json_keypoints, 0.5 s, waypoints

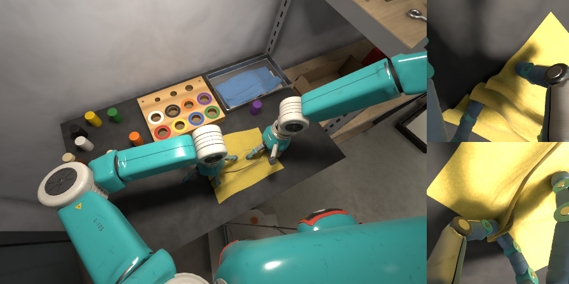R 386 -4 10, -2 2 -100, 95 30 -1, 0, tips 0 -8 120, 76 0 122, 0 6 119, -78 0 121. L 334 199 18, 1 -4 -100, 95 31 0, 55, tips 0 33 123, 89 0 114, 0 -35 123, -90 0 114. Base. Camera 157 236 642, 40 -8 -91, -12 -99 4
{"right": {"points": [388.5, -7.2, 129.7, 376.2, -7.5, 9.9, 395.5, -1.4, 9.6], "thumb": [0.0, -7.8, 120.2], "index": [75.6, 0.0, 121.9], "middle": [0.0, 5.8, 118.9], "ring": [-78.4, 0.0, 120.5]}, "left": {"points": [332.0, 203.7, 138.0, 369.2, 210.8, 18.2, 298.2, 187.9, 18.0], "thumb": [0.0, 33.3, 123.2], "index": [88.9, 0.0, 114.3], "middle": [0.0, -34.7, 122.8], "ring": [-89.7, 0.0, 114.1]}, "base": [0.0, 0.0, 0.000]}

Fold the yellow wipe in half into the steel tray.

{"right": {"points": [389.7, -7.3, 127.5, 377.5, -7.2, 7.7, 396.6, -1.2, 7.4], "thumb": [0.0, -0.2, 116.1], "index": [75.5, 0.0, 122.1], "middle": [0.0, -3.5, 113.5], "ring": [-75.2, 0.0, 122.0]}, "left": {"points": [332.8, 204.0, 145.9, 385.2, 215.6, 26.0, 283.5, 183.6, 25.9], "thumb": [0.0, 50.2, 123.2], "index": [96.4, 0.0, 108.0], "middle": [0.0, -49.5, 122.8], "ring": [-96.6, 0.0, 108.0]}}
